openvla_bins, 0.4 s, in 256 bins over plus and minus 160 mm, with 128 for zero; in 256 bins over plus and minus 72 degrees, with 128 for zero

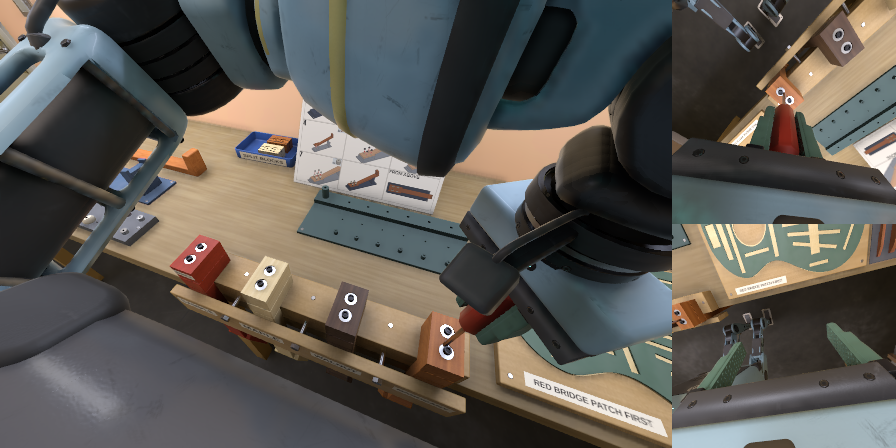R 404 125 83, 0 67 75, 94 25 -23, 110. L 141 88 237, -1 66 75, -20 -73 65, 26. Base. Head 20 48. Camera 448, 0 -67 -74

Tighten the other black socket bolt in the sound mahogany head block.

128 128 128 128 128 128 255 127 129 127 127 182 190 0 128 128 128 128 128
